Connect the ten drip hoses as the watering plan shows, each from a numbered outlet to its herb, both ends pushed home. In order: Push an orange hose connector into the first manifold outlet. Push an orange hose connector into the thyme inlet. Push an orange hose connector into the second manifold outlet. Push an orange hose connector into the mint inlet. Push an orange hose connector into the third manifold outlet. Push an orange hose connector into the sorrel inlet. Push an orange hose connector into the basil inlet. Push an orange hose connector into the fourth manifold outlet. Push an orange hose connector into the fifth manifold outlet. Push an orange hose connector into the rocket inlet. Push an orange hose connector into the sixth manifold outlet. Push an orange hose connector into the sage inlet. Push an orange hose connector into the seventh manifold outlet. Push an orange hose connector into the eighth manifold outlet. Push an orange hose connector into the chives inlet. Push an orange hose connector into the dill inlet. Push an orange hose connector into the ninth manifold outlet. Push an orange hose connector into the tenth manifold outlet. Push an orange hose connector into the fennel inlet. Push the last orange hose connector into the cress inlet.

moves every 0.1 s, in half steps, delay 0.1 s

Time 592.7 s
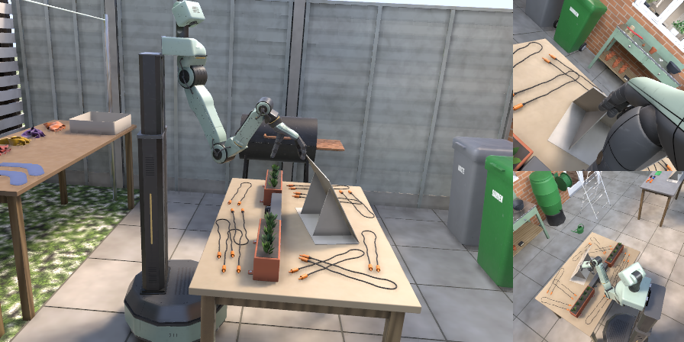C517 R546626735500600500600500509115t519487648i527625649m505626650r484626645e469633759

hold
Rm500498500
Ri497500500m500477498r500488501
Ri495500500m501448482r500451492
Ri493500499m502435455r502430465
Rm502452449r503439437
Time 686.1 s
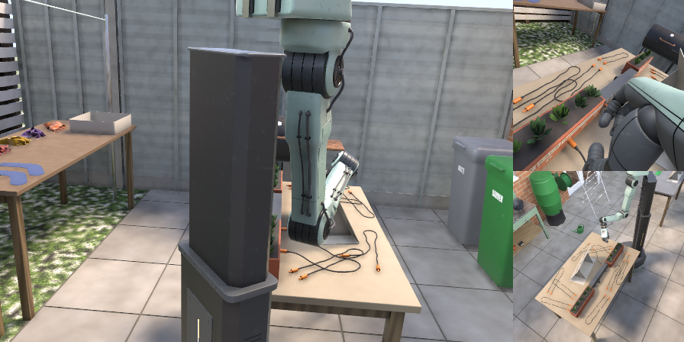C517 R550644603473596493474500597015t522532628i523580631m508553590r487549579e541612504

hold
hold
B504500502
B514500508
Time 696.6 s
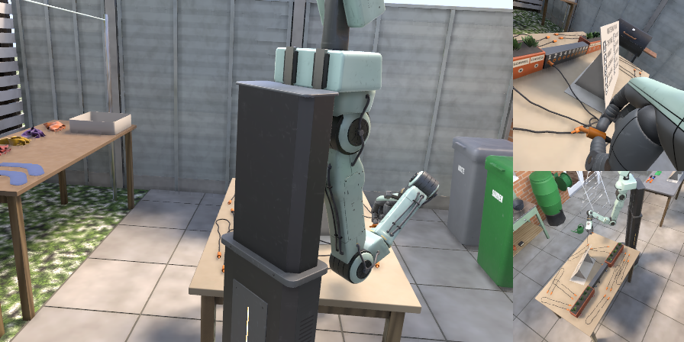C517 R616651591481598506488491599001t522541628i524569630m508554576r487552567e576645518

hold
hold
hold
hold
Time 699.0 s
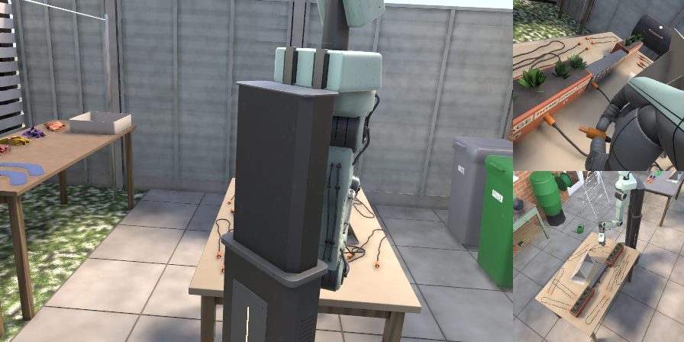C517 R562664609485599497481500598001t522541628i524569630m508554576r487552567e556648510

hold
hold
hold
hold
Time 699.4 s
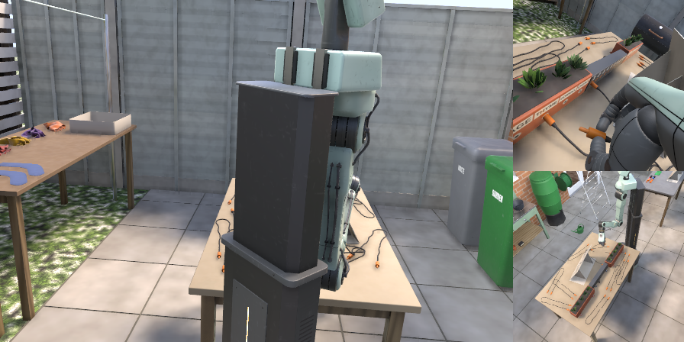C517 R562664609485599497481500598001t522541628i524569630m508554576r487552567e556648510

hold
Ri502492496
hold
hold
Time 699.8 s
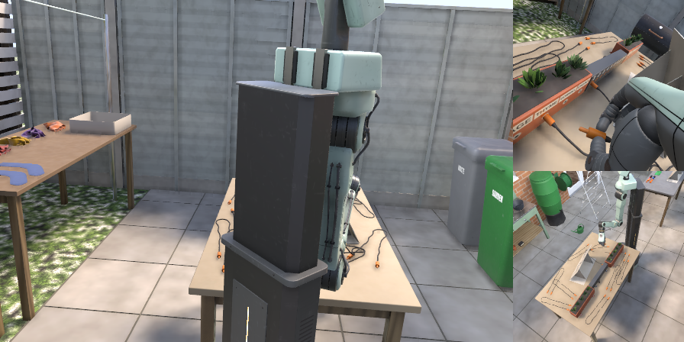C517 R562664609485599497481500598001t522541628i525569630m508554576r487552567e556648510

hold
hold
hold
hold
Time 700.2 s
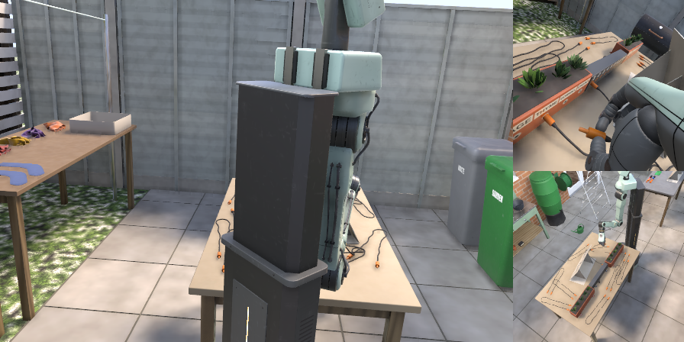C517 R562664609485599497481500598001t522541628i525569630m508554576r487552567e556648510

hold
hold
hold
R494504488500494500500
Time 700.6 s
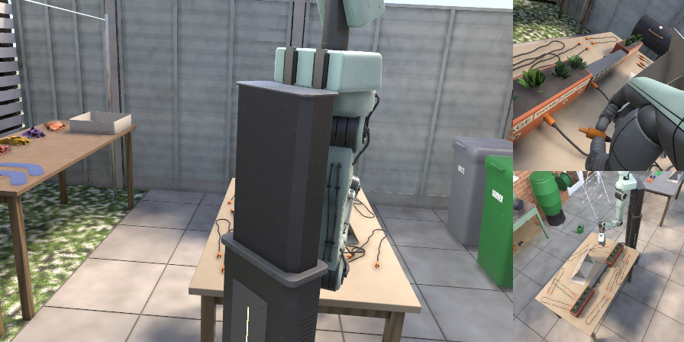C517 R562664609485599497481500598001t522541628i525569630m508554576r487552567e556648510

R490508474500488500500
R485512462500482500500
R479514452499478502500
R476516444499474502500
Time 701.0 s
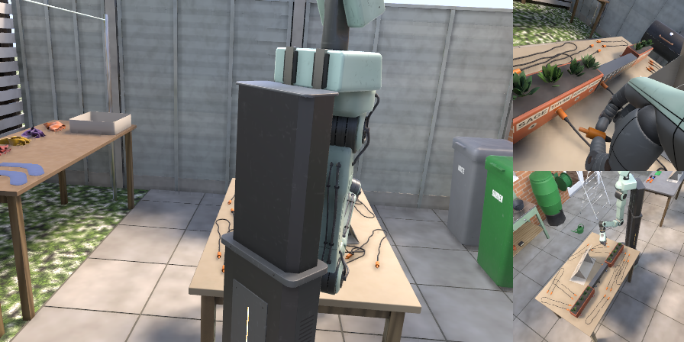C517 R560666602485599496471500596001t522541628i525569630m508554576r487552567e555649506

R475518441499472502500
R474520440499472502500
R474518440499472502500
R476516447499474502500
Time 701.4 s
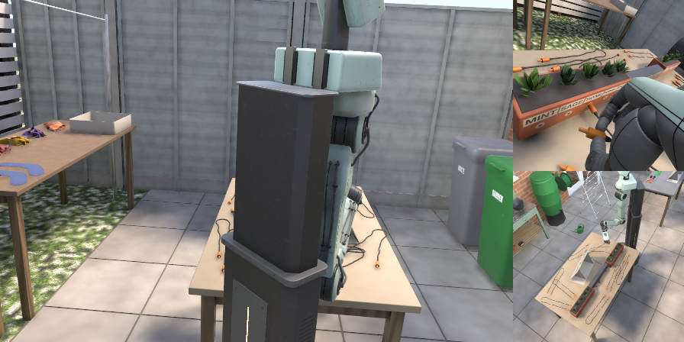C517 R554670589485599493452500588001t522541628i525569630m508554576r487552567e552648497

R482512459499480502500
R488510470497486500500
R492506481497490500500
R496502489
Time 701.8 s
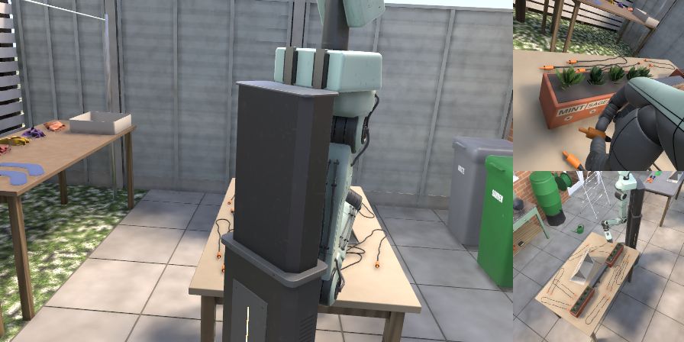C517 R550672580486599490440500580001t522541628i525569630m508554576r487552567e549648491

hold
R500500500
hold
R500498503
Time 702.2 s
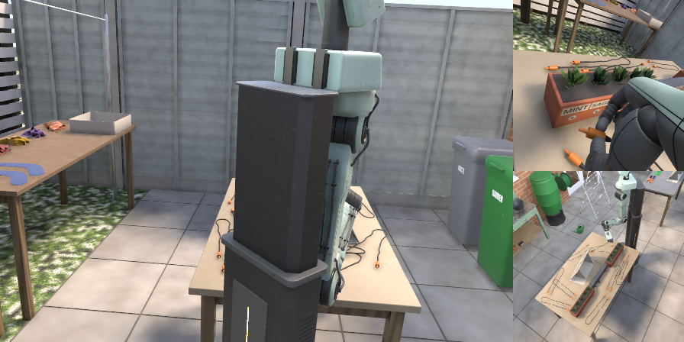C517 R550672579486598489439500579001t522541628i525569630m508554576r487552567e549648491

R505486517500506500500
R511472534500512500500
R517464555500520500500
R520458573502526501500
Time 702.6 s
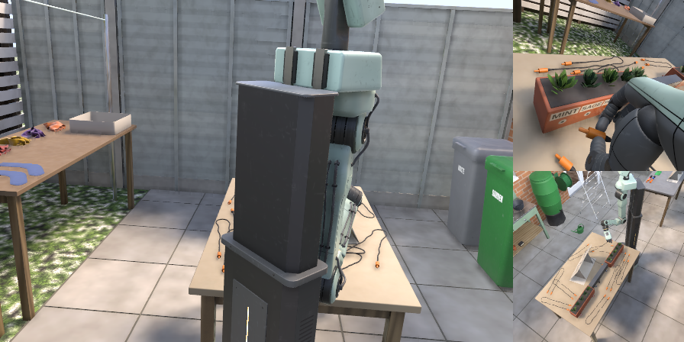C517 R552668585486598490444500583001t522541628i525569630m508554576r487552567e550648494

R523448586502528501500
R528442592501532498500
R530442596501534498500
R526452598498532499500
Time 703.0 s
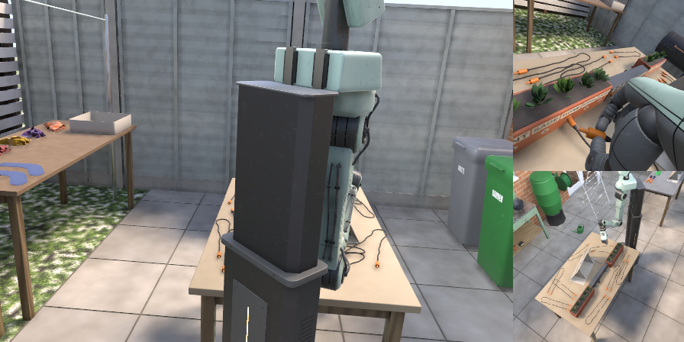C517 R557657604484598494465500594001t522541628i525569630m508554576r487552567e557648511

R510494598494532495500
R492536599489532491500
R480556597485530490500
R475558598485528493500t502508497
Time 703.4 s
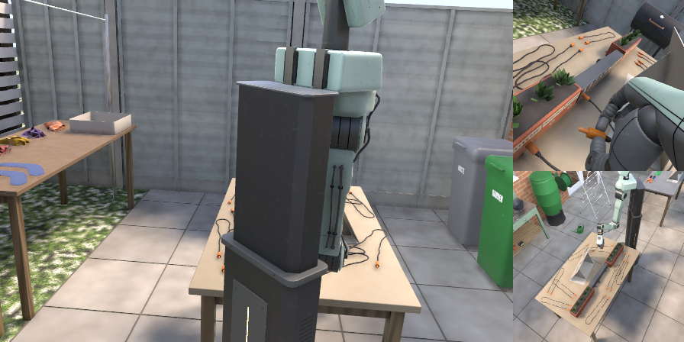C517 R558658626485598490489509599001t522541628i525569630m508554576r487552567e560645529

R477554598487524494500
R481550593488520496500
R485548585491518495500
R487548580493516497500
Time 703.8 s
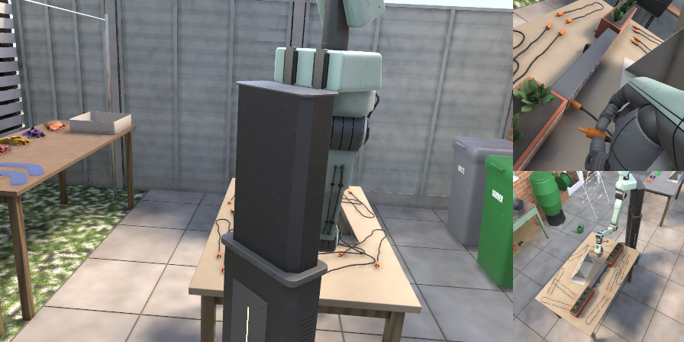C517 R554669647486597480506521598001t523541628i525569630m508554576r487552567e558639546

R489548574493514499500
R493548566493512499500
R492548561496510499500
R493550553496508499500
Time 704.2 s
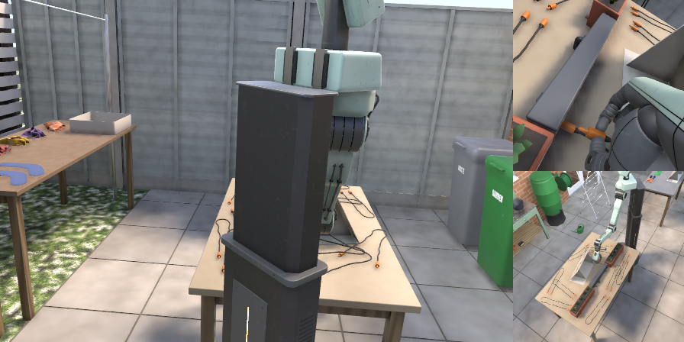C517 R552679663484595474516528594001t523541628i525569630m508554576r487552567e557631562

R494552542496508499500
R496548527497508500500
R496540515
R499528504500502500500
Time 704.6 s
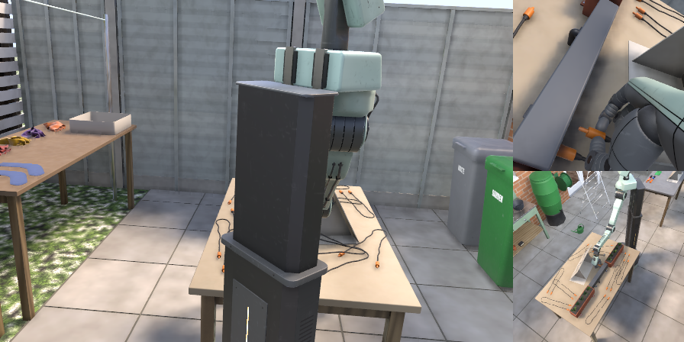C517 R550689672482594471522533592001t523541628i525569630m508554576r487552567e556622573

R500514500
hold
hold
hold
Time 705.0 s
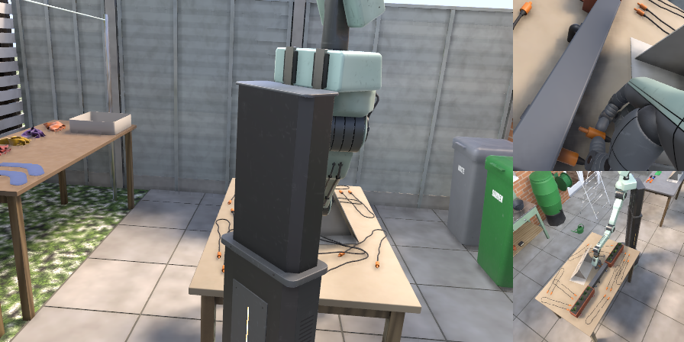C517 R550692672482594471522533592001t523541628i525569630m508554576r487552567e556621574

hold
R491500498502498501500
R483498499502496501500
R482500500500496500500
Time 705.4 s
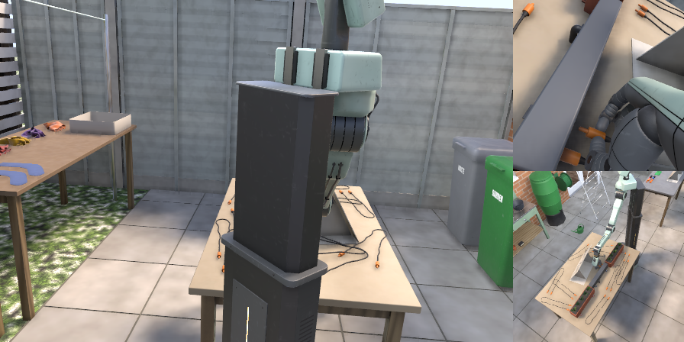C517 R549692672482594471521532592001t523541628i525569630m508554576r487552567e556621573

R486500501
R490500500
R493500499
R494500501
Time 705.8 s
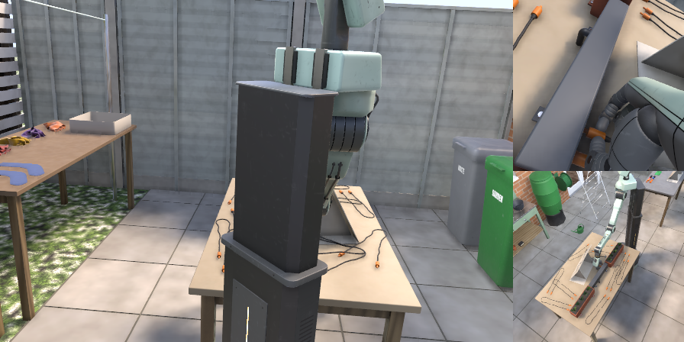C517 R546692672482594471520532593001t523541628i525568630m508554576r487552567e555621574

R494502501
Rt502505499i500494497
Rt502505498i500493496
R498500499t503507498
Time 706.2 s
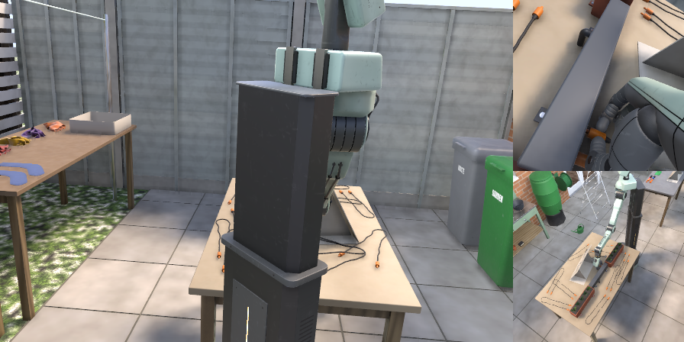C517 R546692672482594471520532593001t522541628i525569630m508554576r487552567e554621574

Rt503508497i502492495
hold
Rt502510496i502490494r500500501
R496500502500504500500t503517492i503484490m500500501
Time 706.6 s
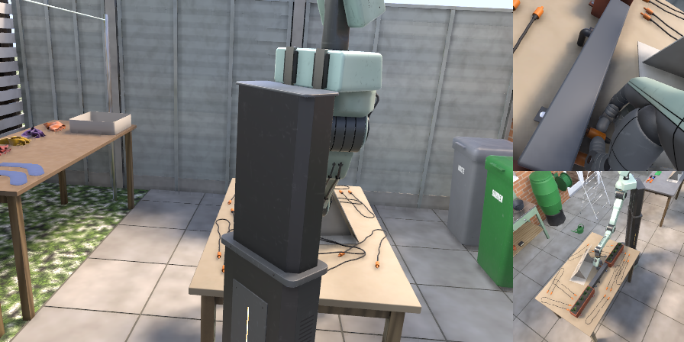C517 R546692672482594471520532593001t523541628i525568630m508554576r487552567e554621574

R493500502500508497500t503522488i504480486
R489500501500508497500t504522488
R486500501500508497500t505523488i505479486
R483500502500508497500m500500499r500500499
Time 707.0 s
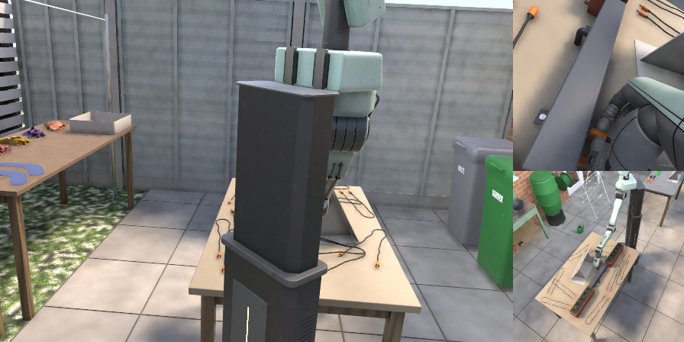C517 R545692672482594472525532591000t522542628i525568630m508554577r487552568e554621573

R482500503501508496500
R480500502501510496500
R477500502500508497500
R476502504498504499500
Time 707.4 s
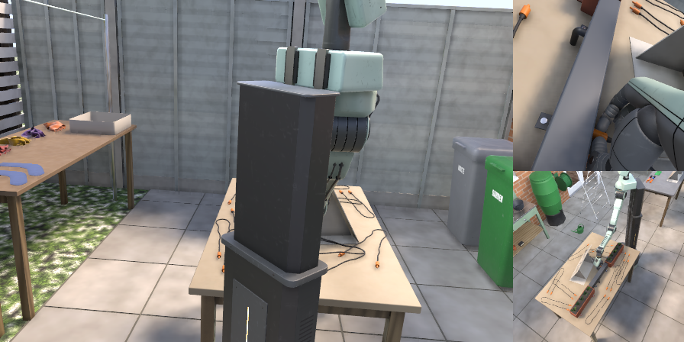C517 R544692672482595474532531590000t520542628i524569631m508554576r487552567e552622572

R472502503t506522487
R472500503
R472500503
hold
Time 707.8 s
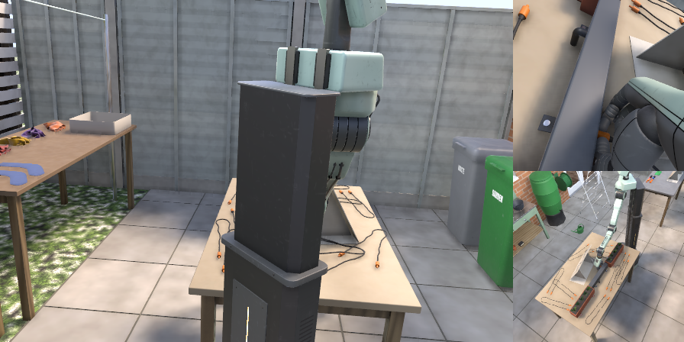C517 R542692672482595473533531589000t517543627i524569631m508554576r487552567e551622573

hold
R484500500
hold
hold
R496502499t507516492i504483490
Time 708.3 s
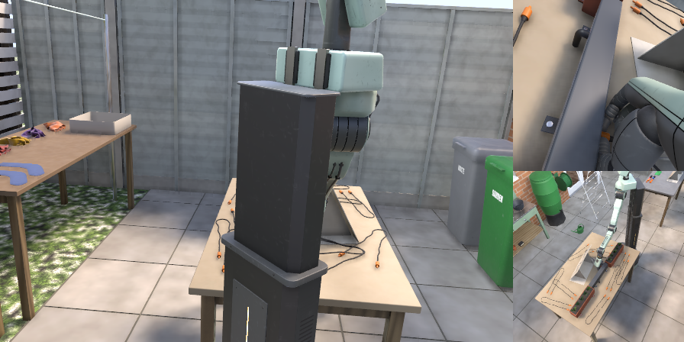C517 R541692672482595473533531589000t517543627i524569631m508554576r487552567e550621573

R507504501t502506498i501494497
R508504499t499500500i500500501
R506502499t499500500i500501500
R506502499t500499500i500501500
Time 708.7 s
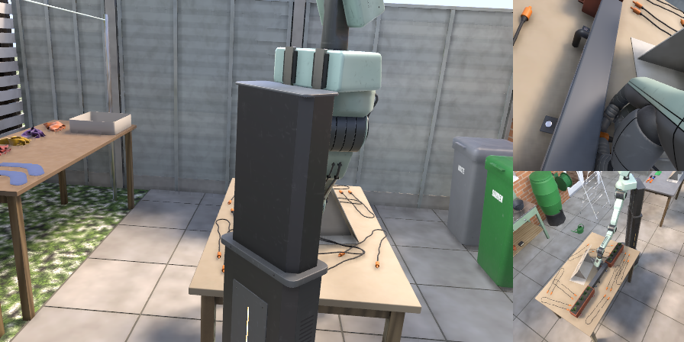C517 R542692672482595473532531589000t517543628i524569631m508554576r487552567e551621573

R508500499498502499500i500501499
R506490502t500497499i499503499
R504476508t500496499i499505499
R504460514i499505500m500500501r500499501
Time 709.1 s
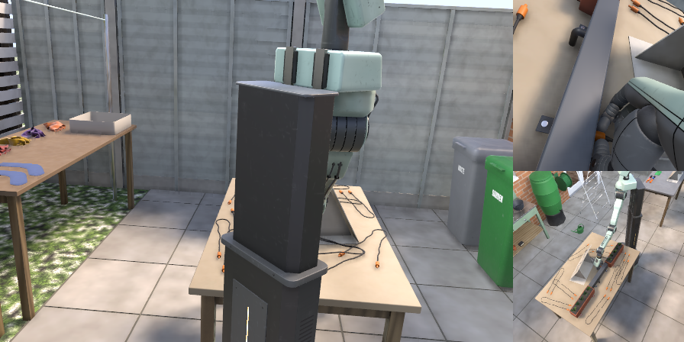C517 R543691672483595473533532589003t517541628i524571631m508554576r487552567e551621574

R506450512500498500500t503499501m500499506r500498506
R509454489504492501500t504500501i500501500m500500507
R514466460506486502500t504500501m500500507r500499506
R516484436505482504500t503500501i500499500m500500507r500499507
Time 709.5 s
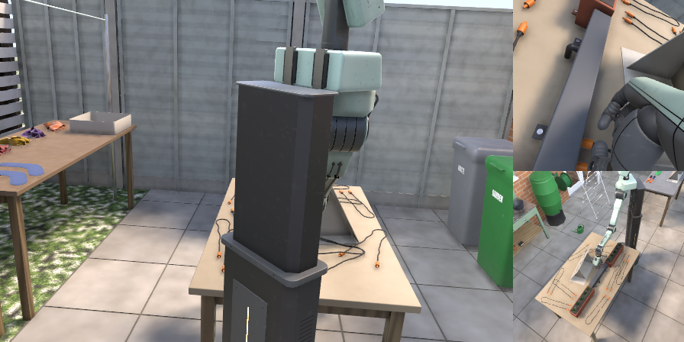C517 R545682674483595474531530590008t519538628i524576630m508553581r487550572e552621573

R518492424506478505500m500499506r500499506
R515500415506476505500m500500503
R517502403506474508500m500500502r500500502
R517504393506472508500m500500502
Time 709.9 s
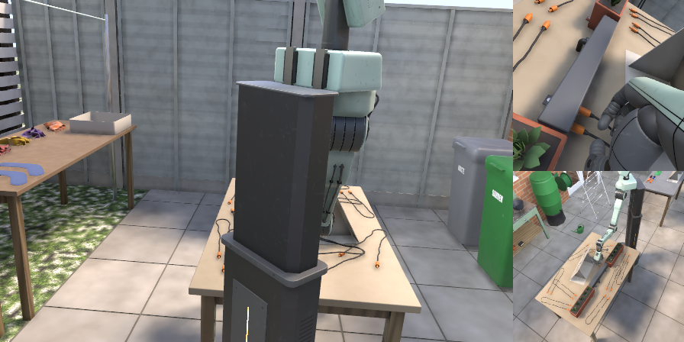C517 R548679658485596478516525596007t522538629i524575630m508553588r487549579e555634557

R517506385506472508500
R513506379507470511500
R512506378508468512500
R510506380507468511500
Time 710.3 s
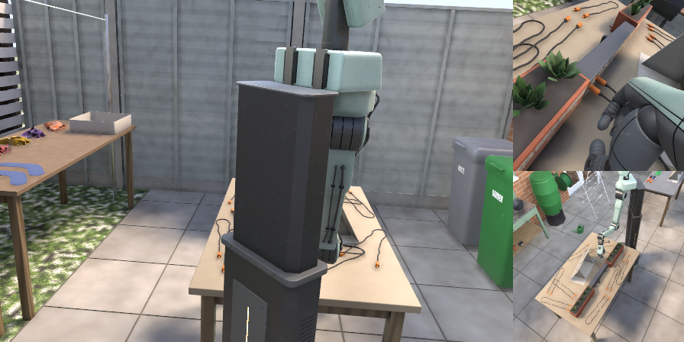C517 R552680633483597481494518598007t522538629i524575631m508552589r487549580e558644533

R510508380506468512500
R510510380504468514500
R509512378504466514500
R509514381503466515500
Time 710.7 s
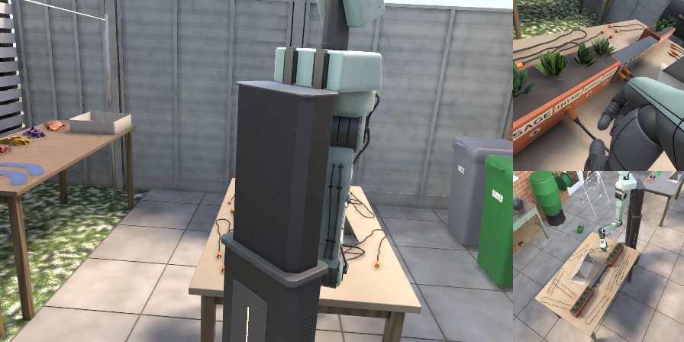C517 R554681607480597484469510595007t522538629i524575631m508552590r487549580e556648510

R510522399503470515500
R508528424501474514500
R505532453500478510500
R503530474499484507500
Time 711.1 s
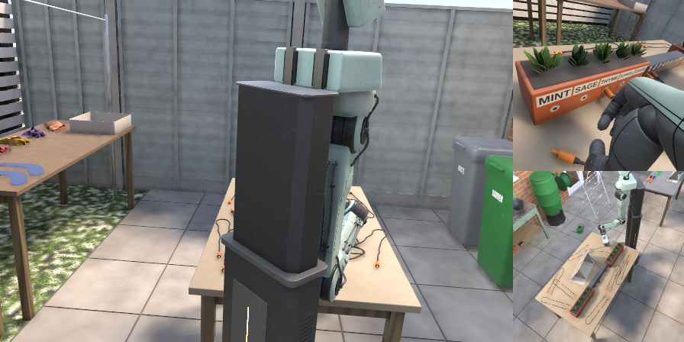C517 R555685585474595483448501585007t522538629i524575631m508552590r487549580e551648497

R500520490
hold
R500500500498498499500
hold
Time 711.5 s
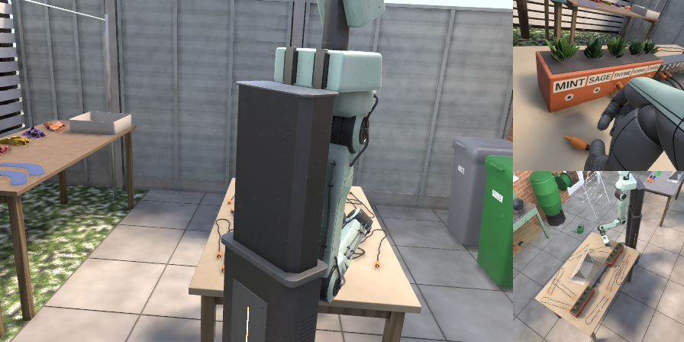C517 R555689582472594481442499582007t522538629i524575631m508552590r487549580e550648497

hold
R492512494500494500500t501498500i500502500
R486524489500486500500t501497500i500503500
R483528486500482500500t500497500
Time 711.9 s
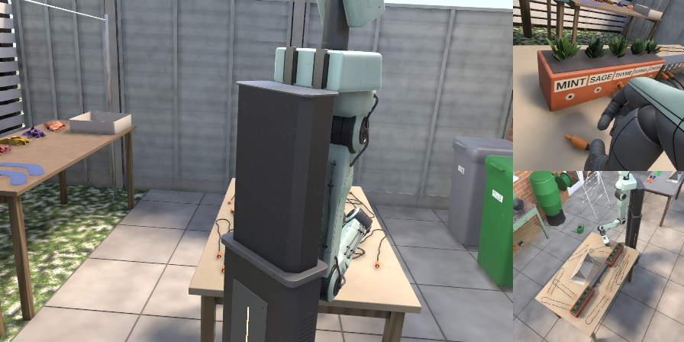C517 R555690581473594480440500580007t522538629i524575631m508552590r487549580e551648497

R484528487500484500500
R489528491500490500500
R495524496
R498518499
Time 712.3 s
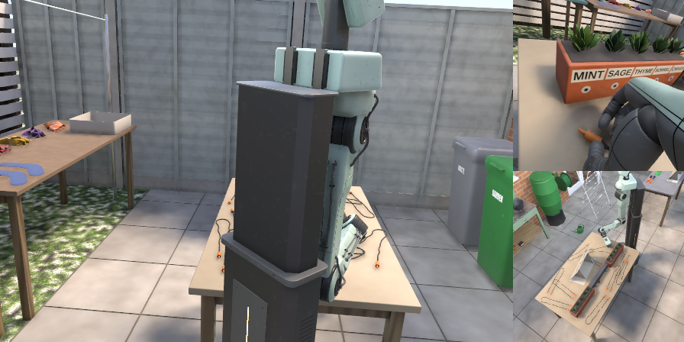C517 R552696579475594477431500573011t522535629i524578631m508553590r487549580e551648497

R500514500
R500508500
hold
hold
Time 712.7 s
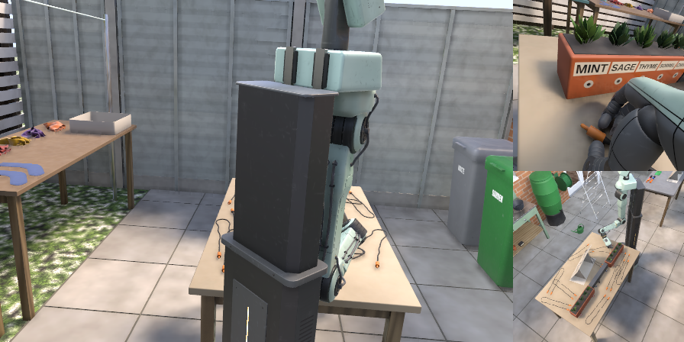C517 R552699578475594477431500573011t522535628i524578630m508553590r487549580e551648497

Rt500503500i500497500
Rt500505500i500495500
hold
Ri501495500
Ri501495500
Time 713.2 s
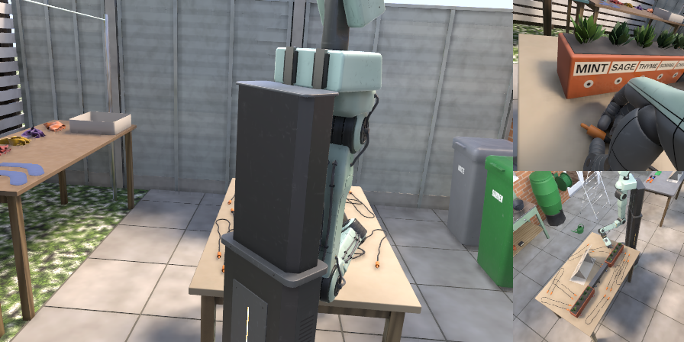C517 R552699578475594477431500573005t523539628i524574630m508553590r487549580e551648497

hold
Rt500498500i500499499
Rt500501499i500497498m500500498r500500498
Rt501505498i501494497m500499496r500500496
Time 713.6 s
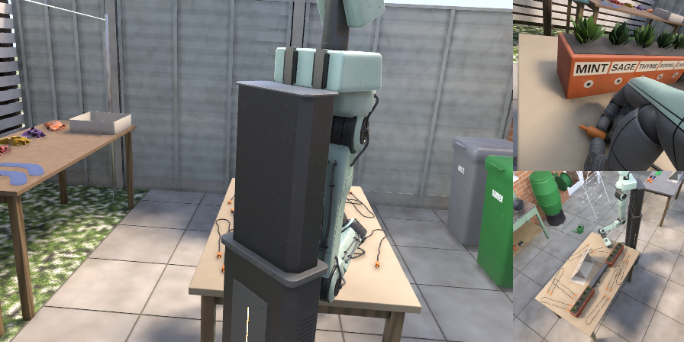C517 R552699578475594477431500573004t523539628i525571630m508553590r487549580e551648497

Rt500506498i501493497
R500498500t500507498i501494498m500500496r500500496
R500494500t500504499i500497499m500500496r500500497
R500488500t500503500i500498500m500500496r500500497
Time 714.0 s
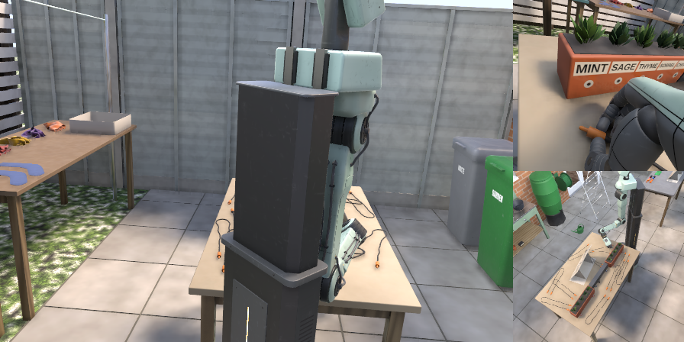C517 R552699578475594477431500573001t522540628i525569630m508552585r487549575e551648497

R500482500t501503499m500500496r500501497
R500476500m500500496r500501497
R500468500t501504498i501496498m500500496r500501497
R500468500
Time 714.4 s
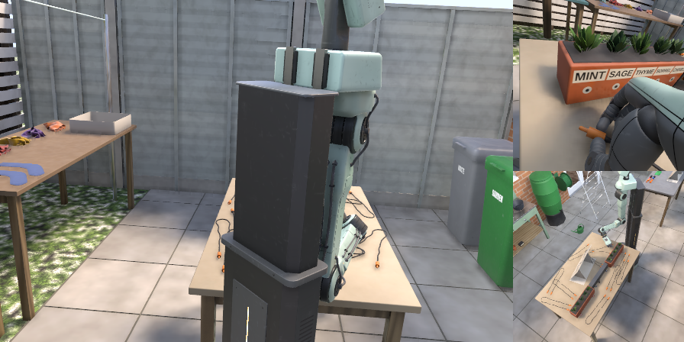C517 R552695578475594477431500573002t522540628i524569631m508552580r487550571e551648497

R500474500t501504499m500501498r500501498
R500482500m500502499
hold
R500498500499500502500
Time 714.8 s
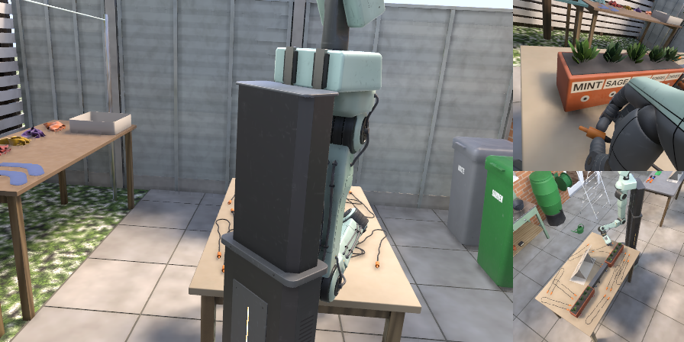C517 R552690578475594477431500573002t522540628i525569631m508553577r487551569e551648497

hold
hold
hold
R496496502498510496500
R493492505494520492500
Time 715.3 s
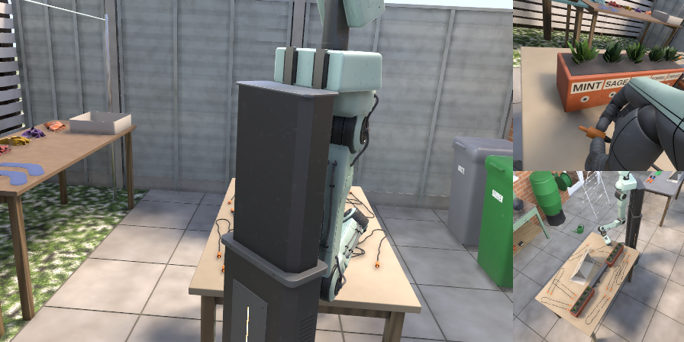C517 R552689578475594476431500573002t522540628i525569631m508554577r487551569e551648498

R490496510489530488500
R487502513484538487500t501505498i501495498r500501499
R484504513483544486500t501506498i501494498m500500499
R483504515482548488500t501507497i501493497
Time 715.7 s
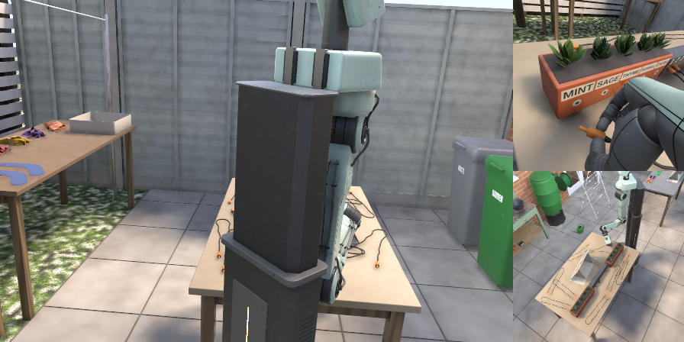C517 R549689580477594473449512585002t522540628i525569631m508554577r487551569e550648494

R484506510479550491500t502508497i501493496
R487508503479550494500i501492496
R488508498484544495500t502509497
R488508496487536497500
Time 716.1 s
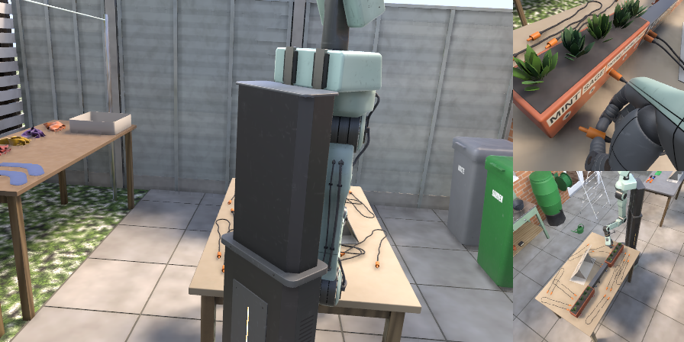C517 R546690582472591468485529595002t522541628i525569631m508554576r487552568e551648490

R489510494490526500500
R491512495494516501500
R495508496497508500500t501507497i501493496
Rt501504498i501495497m500500499r500500499
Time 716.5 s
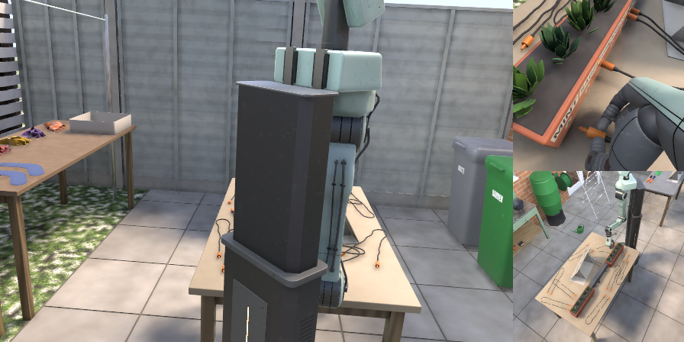C517 R543692581467588467506537593001t522541628i524569631m508554576r487552568e552647488

R500500500t501503499i501496498
Rm500500501r499500500
Rm500500501r500500501
hold
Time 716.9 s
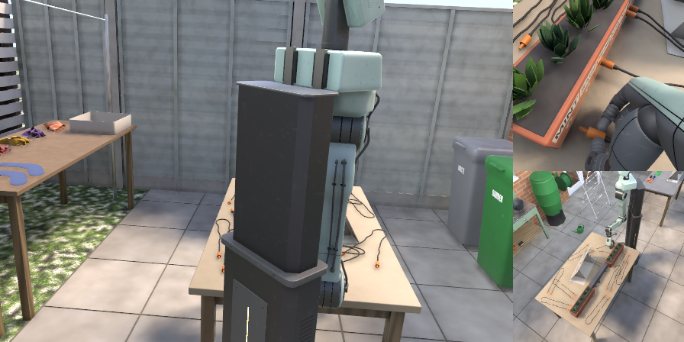C517 R543693581466588467507537593002t522540629i525569631m508554575r486552567e552647487

hold
hold
hold
hold
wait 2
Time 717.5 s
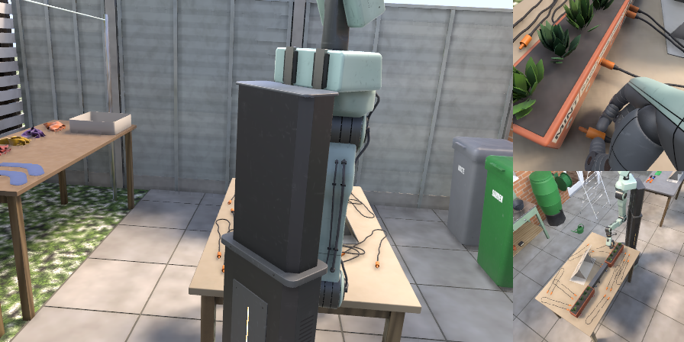C517 R543693581466588467507537593002t522540629i525569631m508554576r487552568e552647487

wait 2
R490500500500504500500
R482498500499508502500
R483498499
R487500500
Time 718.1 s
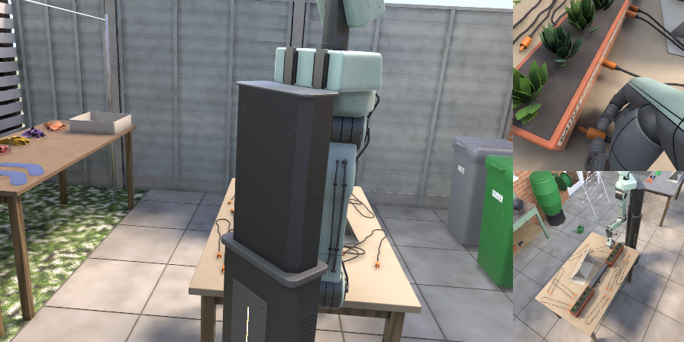C517 R541692581465588468509538592002t522540629i525569631m508554576r487552568e552647487

R489500501
R492500501
hold
R497500500
